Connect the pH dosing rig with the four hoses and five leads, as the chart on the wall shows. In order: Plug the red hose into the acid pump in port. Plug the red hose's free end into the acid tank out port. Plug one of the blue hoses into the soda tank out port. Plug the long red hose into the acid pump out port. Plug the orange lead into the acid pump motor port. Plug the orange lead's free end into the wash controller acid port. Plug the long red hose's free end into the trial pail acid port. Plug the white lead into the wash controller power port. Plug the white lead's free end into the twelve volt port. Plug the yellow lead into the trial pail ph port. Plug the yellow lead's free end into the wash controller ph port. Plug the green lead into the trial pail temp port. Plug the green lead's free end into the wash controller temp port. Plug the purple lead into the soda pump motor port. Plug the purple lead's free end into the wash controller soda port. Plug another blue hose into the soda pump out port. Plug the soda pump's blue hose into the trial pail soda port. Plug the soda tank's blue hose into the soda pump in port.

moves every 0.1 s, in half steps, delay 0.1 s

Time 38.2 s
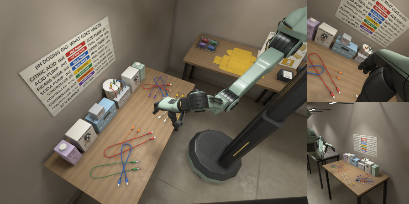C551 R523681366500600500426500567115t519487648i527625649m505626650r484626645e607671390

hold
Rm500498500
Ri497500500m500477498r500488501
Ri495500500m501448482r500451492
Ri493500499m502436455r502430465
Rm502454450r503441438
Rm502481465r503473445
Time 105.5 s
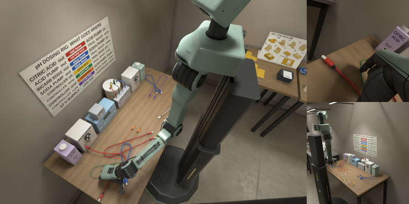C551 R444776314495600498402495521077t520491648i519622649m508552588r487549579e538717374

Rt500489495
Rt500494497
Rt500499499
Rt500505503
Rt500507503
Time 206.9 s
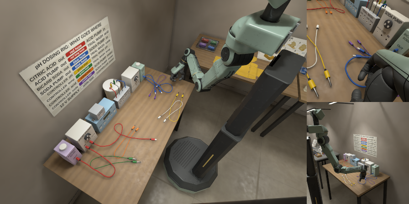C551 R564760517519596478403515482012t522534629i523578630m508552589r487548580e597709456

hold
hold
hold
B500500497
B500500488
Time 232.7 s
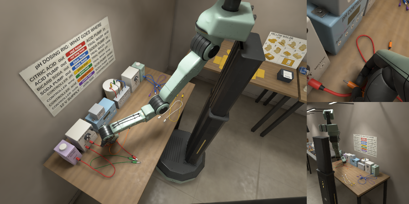C551 R429769371461588473539542582001t524538629i525563631m508554576r486552568e517696401

R496500511
R497500509t499506498m500499501
hold
hold
hold
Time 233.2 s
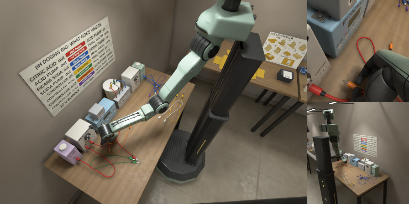C551 R428769373460588474540542581001t523538630i525563631m508553577r486552568e516696402

hold
R484500509498500495500
R468500518495500490500
R459500523493500489500t500506497
R462502522493502489500
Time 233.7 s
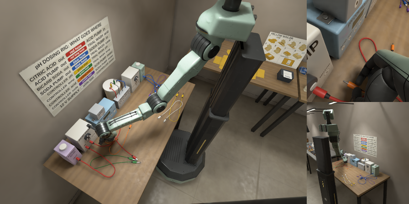C551 R424769375463589472542542581001t523538630i525563631m508553577r486552568e512693402

R468500516
R478498513t501507497m500501499
R491498507t500506497r500500499
Ri501494497
hold
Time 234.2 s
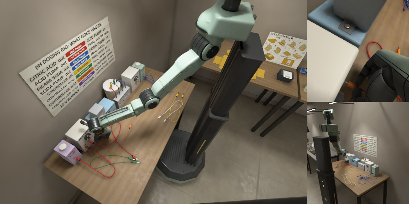C551 R417769379468590470544542579001t523538629i525563631m508554576r486552568e502685402

R500500500m500500501r500500501
R498500499
R496500500
R493500502
R488500504
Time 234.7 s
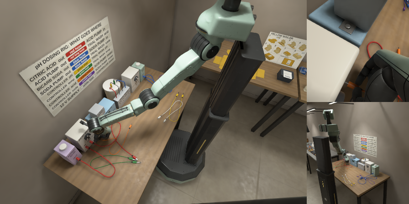C551 R417769379468590470544542579001t522539629i525563632m508554577r486552568e502685402

R486500508
R491498507
hold
R498500499
Rt502506498i502493495
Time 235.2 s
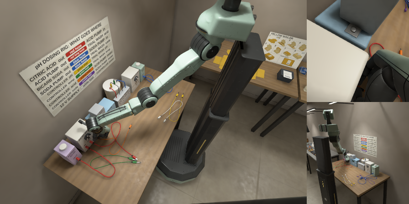C551 R414769380468590470544542579001t522539629i525563632m508554577r486552568e499682402

Rt502507498i502492495m500500499r500500499
Rt502509496i502490493m500499500
Rt503515493i503485489m500499501r500499501
Rt504522488i505479483r500500501
R497500503503502503500t504521489i505480485m500501500
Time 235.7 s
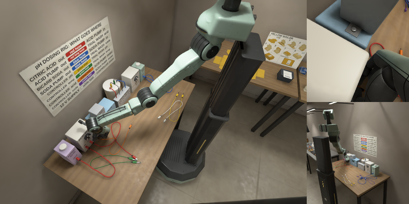C551 R414769380468590470544542579000t522539629i525563632m508553577r486551568e499682402

R492500505505504508500t504523488i505478483m500501499r500501499
R487498506505504510500
R485498507505506510500m500500499
R479496509505506510500i505478483
R478496509505506510500
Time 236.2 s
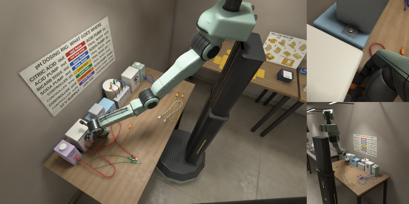C551 R413769380460588475544542579000t521540629i525564632m508554576r486552568e501683401

R480496508505504508500t504523488
R483496506504504506500
R485496507
R485496507
hold
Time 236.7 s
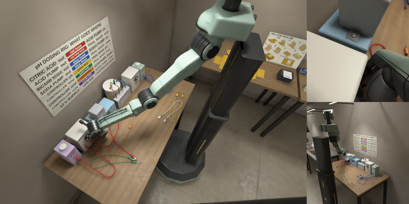C551 R410768382455587479544542579000t518540629i525564633m508554576r486552568e500682400

R492500504t507522488i505479483
Rt506518491i504483487
hold
R494498504i504483487
R500490504t505513493i503489491m500500502r500499501
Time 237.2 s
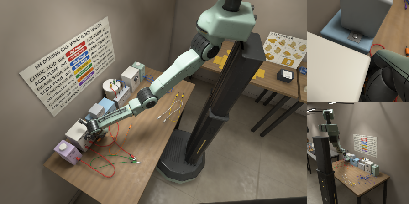C551 R409768382455587479544542579000t520546626i526558629m508554576r486552568e499681400

R513478505t504501499i500504498m500499506r500498506
R529468502t503490502i498518501m500500508r500496509
R544466497t502487503i497520502m500499510r500498509
R547468494500498500500r500499506
R545474493i499506501m500499505
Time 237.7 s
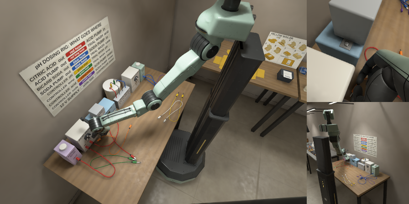C551 R414762383455587479544542579005t522539628i524573630m508553584r487548576e507690403

R544480497501492498500
R548486507502478494500r500500501
R558490517503464493500t501500500i500499500
R571492527503454491500
R579492529503448491500
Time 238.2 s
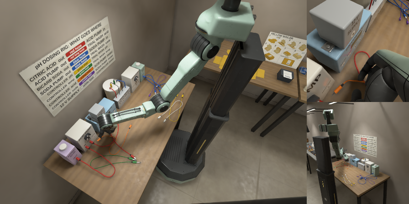C551 R430756384463589472528540587012t522534629i523578631m508552589r487548580e525704410

R587490530506440489500
R593490532508436490500
R579492527507446492500
R561494520507460494500
R534498511504476495500
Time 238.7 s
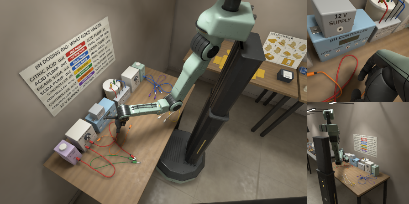C551 R451753391486592464487534593012t523534629i523578631m508552589r487548580e543712419

hold
R500502500
hold
hold
hold
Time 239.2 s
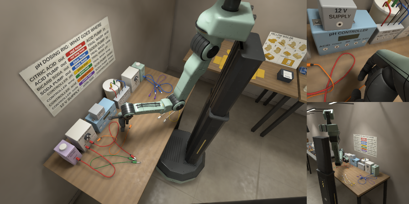C551 R456753393492593465478533592012t523534629i523578631m508552589r487548580e547714421

R502498501
hold
hold
B500500501
B500500507
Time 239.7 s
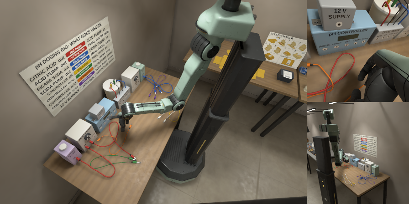C551 R456753393492593465478533592012t523534629i523578631m508552589r487548580e547714421

B501500518
B502500532
R501500498 B502500543
B502500551
R501500498 B502500555
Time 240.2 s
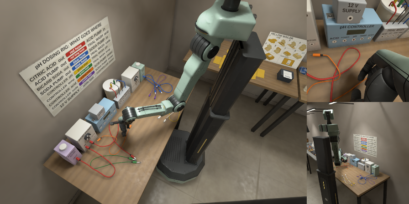C551 R460753378496593464468533589012t523534629i523578631m508552589r487548580e547714415

B502500556
B502500552
B502500545
B502500536
B501500524
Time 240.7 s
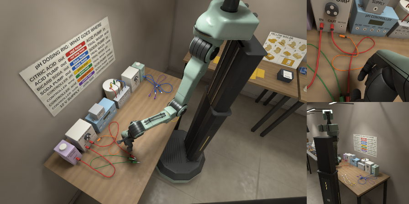C551 R470753356502593464452533582012t523534629i523578631m508552589r487548580e549714409

B500500510
R499500504
hold
hold
hold
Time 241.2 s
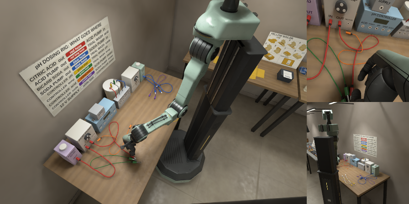C551 R473753351504593464449533579012t523534629i523578631m508552589r487548580e549714407

hold
R500480500
R499464502
R488472508502504501500
R476488519505510504500
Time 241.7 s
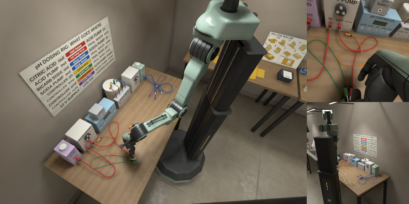C551 R473749351504593464449533579012t523534629i523578631m508552589r487548580e548713407

R453508534509516505500
R434526550512524509500
R421538562517528511500
R413542568520532510500
R413542568520532510500
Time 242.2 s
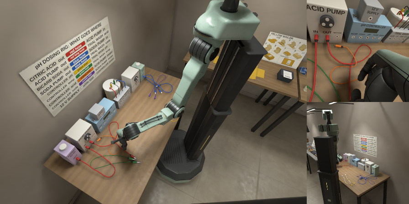C551 R458753362492596473462522590012t523534629i523578631m508552589r487548580e542712405

R416540565520530510500
R423538559519528507500
R431532553517526506500
R437530549515524506500
R446528542513520505500
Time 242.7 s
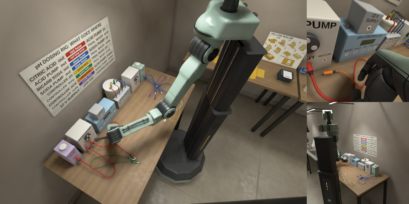C551 R435764380482598494488504599012t523534629i523578631m508552589r487548580e526705399

R453526536511516504500
R464524527507512503500
R479522516506508502500
R493518508
hold
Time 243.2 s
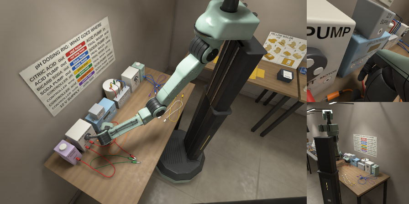C551 R423771389479598505502495600012t523534629i523578631m508552589r487548580e512695395

R500500500500500500500
hold
hold
R500506500
R501516503
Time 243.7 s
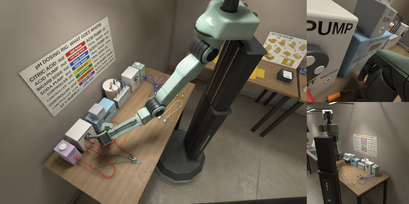C551 R423772390479598506502495600012t523534629i523578631m508552589r487548580e511694395

R501524503
R501528503
R499528502
R499526502
R500518500
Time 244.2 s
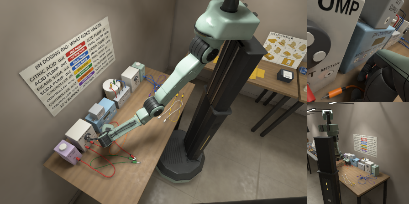C551 R423779390479598506502494600012t523534629i523578631m508552589r487548580e508692393

R500508500
hold
hold
Rt499501500i500498500
Rt500504500i501495500
Ri501495500
